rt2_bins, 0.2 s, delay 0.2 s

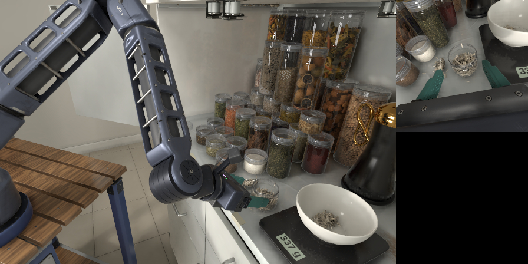R 770 176 55, 55 67 -50, 77 -63 1, 79. Camera 818 -293 453, -33 83 -46, 93 37 0

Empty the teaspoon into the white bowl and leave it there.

0 116 142 115 126 131 122 204
